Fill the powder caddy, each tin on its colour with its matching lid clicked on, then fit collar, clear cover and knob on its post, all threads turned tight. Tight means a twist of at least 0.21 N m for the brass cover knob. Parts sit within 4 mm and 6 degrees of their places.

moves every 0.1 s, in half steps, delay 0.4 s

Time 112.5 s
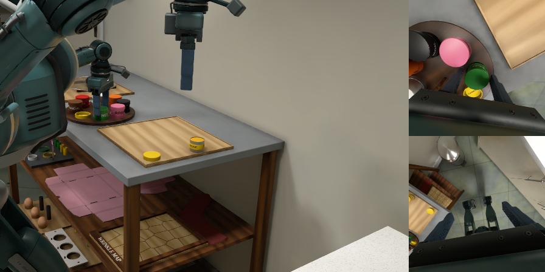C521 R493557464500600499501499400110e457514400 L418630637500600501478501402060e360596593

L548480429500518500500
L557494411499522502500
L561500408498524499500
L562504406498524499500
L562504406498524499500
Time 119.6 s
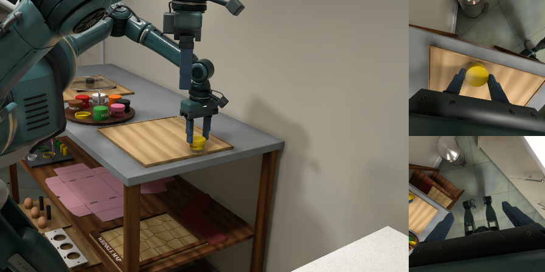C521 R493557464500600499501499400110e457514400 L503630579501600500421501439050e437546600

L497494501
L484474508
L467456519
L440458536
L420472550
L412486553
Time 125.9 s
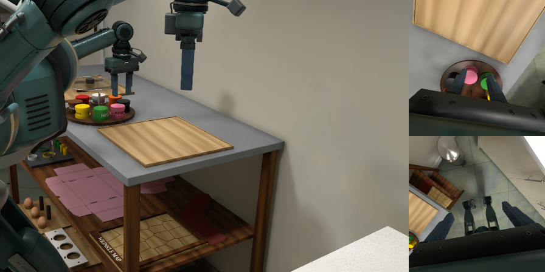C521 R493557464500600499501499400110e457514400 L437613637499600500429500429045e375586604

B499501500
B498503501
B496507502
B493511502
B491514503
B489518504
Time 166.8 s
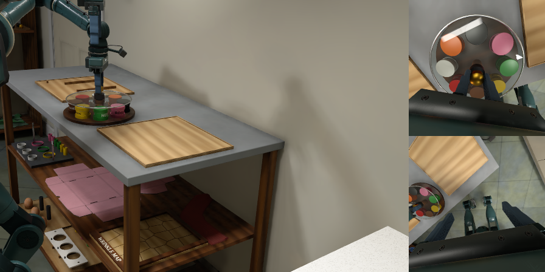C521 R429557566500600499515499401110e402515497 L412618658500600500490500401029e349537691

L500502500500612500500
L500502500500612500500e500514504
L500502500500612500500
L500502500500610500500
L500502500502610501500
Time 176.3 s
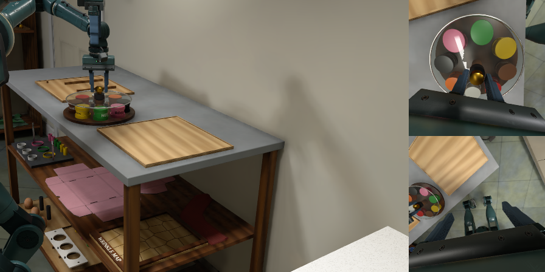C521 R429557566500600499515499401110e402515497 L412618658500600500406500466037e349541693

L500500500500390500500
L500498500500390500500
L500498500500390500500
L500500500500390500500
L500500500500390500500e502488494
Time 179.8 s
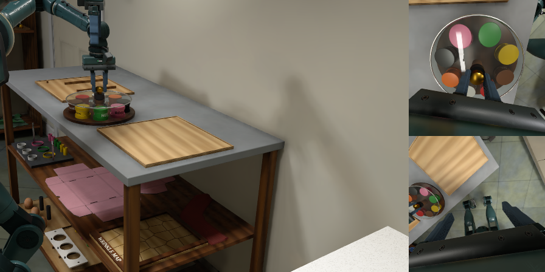C521 R429557566500600499515499401110e402514497 L412618658500600500401500484029e349542694

L500500500500612500500
L500500500500612500500
L500500500502612501500
L500500500502610501500
L500500500500604500500e501512503
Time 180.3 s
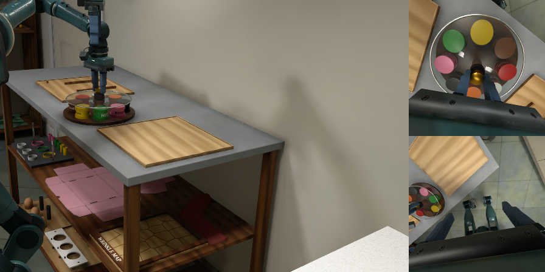C521 R429557566500600499515499401110e402514497 L412618658500600500427500568029e348544694

L500500500500566500500
L500500500500526500500
hold
hold
L500500500502500501510
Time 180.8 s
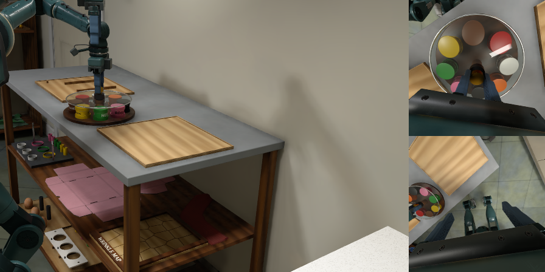C521 R429557566500600499515499401110e402514497 L412618658500600500516500599029e348546695

L500500500502492501508
L500500500500454500500
L500500500500414500500
L500500500500394500500
L500500500500392500500
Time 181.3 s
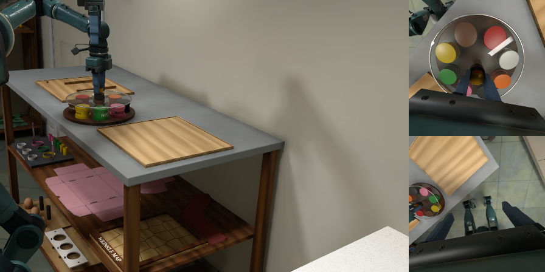C521 R429557566500600499515499401110e402514497 L412618658500600500527500596038e348546695

L500500500500390500500
L500500500500390500500e501496498
L500500500501390498500
L500500500500390500500
L500500500500390500500
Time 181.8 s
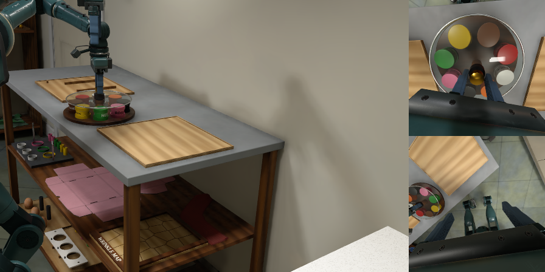C521 R429557566500600499515499401110e402514497 L412618658500600500450500587037e349544694

L502500501500390500500e501496498
L500500500500390500500
L500500500500390500500
L500498500500390500500
L500500500500390500500
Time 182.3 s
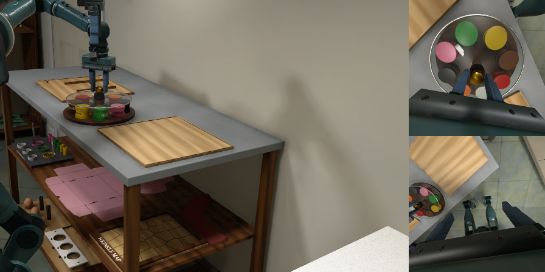C521 R429557566500600499515499401110e402515497 L412618658500600500400500505037e348542693

L500500500500390500500e501490496
L500500500500390500500
L500500500500390500500
L500500500500390500500
L500500500500390500500e502490494
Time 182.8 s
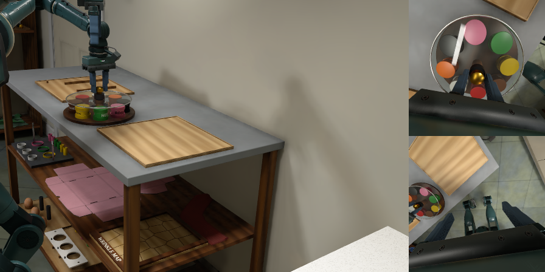C521 R429557566500600499515499401110e402515497 L412618658500600500442500419037e349539692

L500500500500388500500
L500500500500390500500
L500498500500390500500
L500498500500390500500
L500500500500390500500
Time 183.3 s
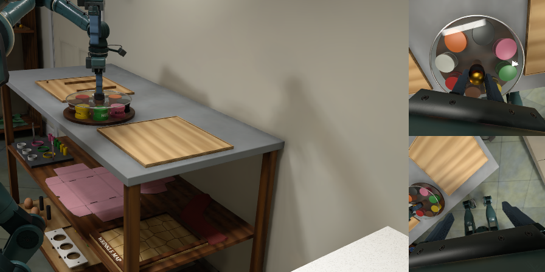C521 R429557566500600499515499401110e402515497 L412618658500600500536500407037e349536691

L500500500500390500500e504484491
L500500500500396500500
L500500500500428500500
L500500500500464500481
hold
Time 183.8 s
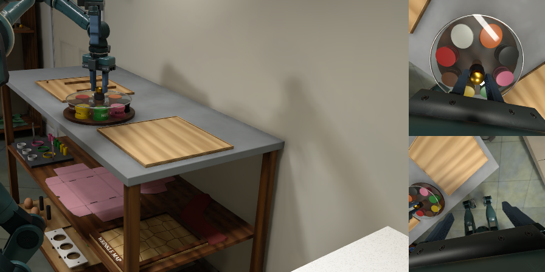C521 R429557566500600499515499401110e402515497 L412618658500600500596500470037e350532688

L500500500500506500500
L500500500500548500500
L500500500500588500500
L500500500500610500500
L500500500500614500500
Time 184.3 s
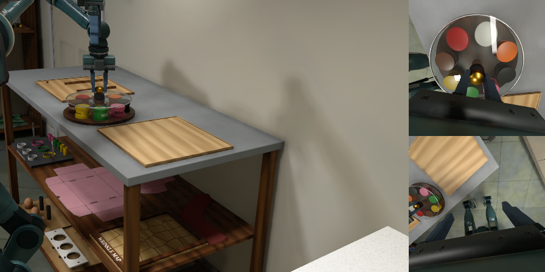C521 R429557566500600499515499401110e402515497 L412618658500600500597500524029e351530687

L500500500500614500500
L500500500500614500500
L500500500500614500500
L500500500500614500500
L500500500500614500500
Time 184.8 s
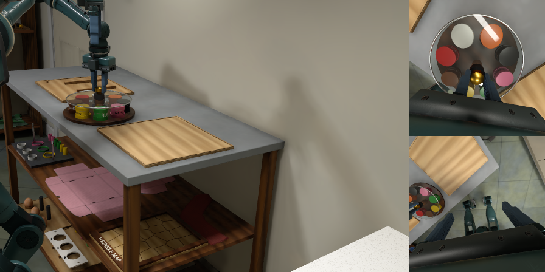C521 R429557566500600499515499401110e402515497 L412618658500600500583500444029e350534690

L500500500500614500500e496520509
L500500500499614502500
L500500500499614502500
L500500500500614500500
L500500500500614500500
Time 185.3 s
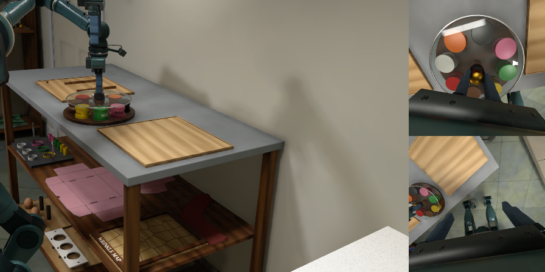C521 R429557566500600499515499401110e402515497 L412618658500600500505500400029e349537691

L500500500499614502500
L500500500499614502500
L500500500499612502500e497516507
L500500500499606502500
L500500500499572502500
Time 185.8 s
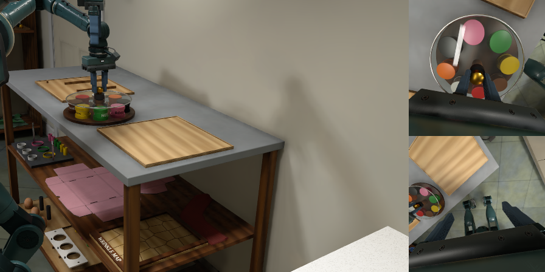C521 R429557566500600499515499401110e402515497 L412618658500600500417500444029e349541693

L500500500500534500500
L500500500500512500500
hold
hold
L500500500500524500500
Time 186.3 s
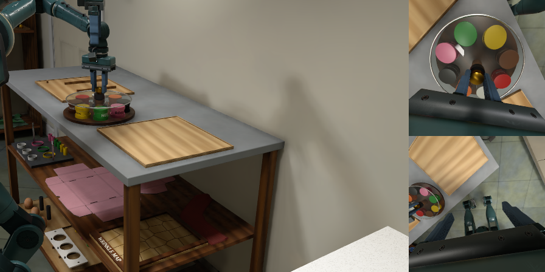C521 R429557566500600499515499401110e402514497 L412618658500600500405500531029e348544694

L500502500500546500500
L500502500500556500500
L500504500500556500500
L500504500499554502500
L500504500499548502500
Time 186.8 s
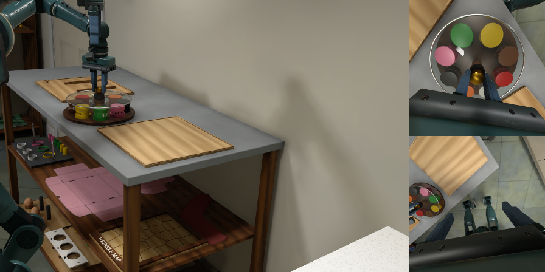C521 R429557566500600499515499401110e402515497 L412618658500600500409500541029e348544694

L500506500500536500500
L500506500500526500500
L500506500500518500500
L500504500500514500500
hold
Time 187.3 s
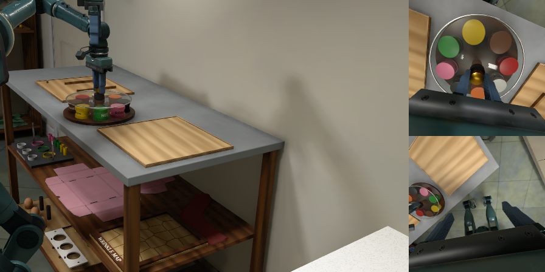C521 R429557566500600499515499401110e402514497 L412618658500600500437500578029e349544694

hold
L500504500500504500500
hold
hold
L500504500500500500519
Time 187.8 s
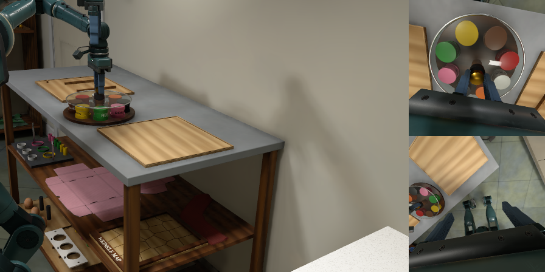C521 R429557566500600499515499401110e402515497 L412618658500600500449500586029e348544694

hold
hold
hold
L500496500
L500478500
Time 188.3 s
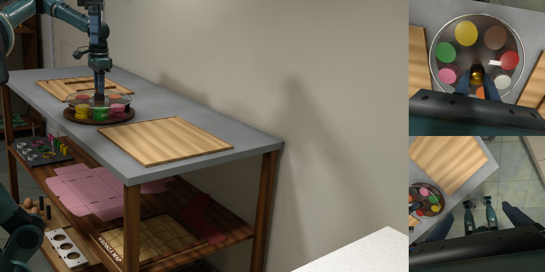C521 R429557566500600499515499401110e402515497 L412618658500600500450500586033e348544694

L501456498500500500505
L502434490e495484496
L506422479500500500504e504476491
L509420461
L514428445
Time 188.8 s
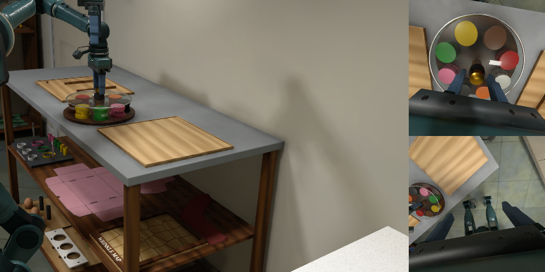C521 R429557566500600499515499401110e402515497 L412617658500600500450500586048e348544694

L513440441
L513454447499500502503
L509466461
L507478473500500500500
L503490486
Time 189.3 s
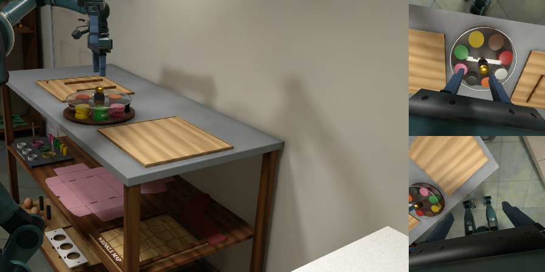C521 R429557566500600499515499401110e402514497 L414596649500600500450500587056e352534689

L501496496
hold
hold
hold
hold
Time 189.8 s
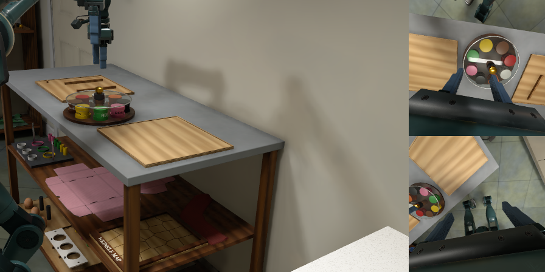C521 R429557566500600499515499401110e402514497 L416590641500600500450500587059e355529685

hold
hold
hold
hold
hold
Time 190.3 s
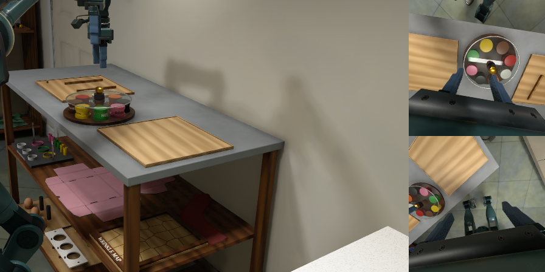C521 R429557566500600499515499401110e402514497 L416590641500600500450500587059e355529685

hold
hold
hold
hold
hold
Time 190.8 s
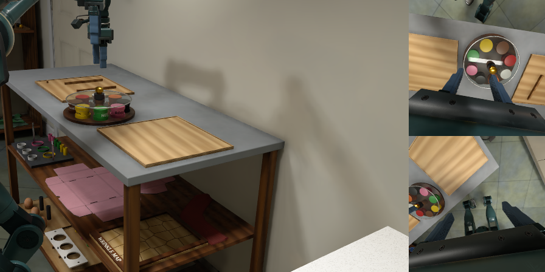C521 R429557566500600499515499401110e402514497 L416590641500600500450500587059e355529685

done
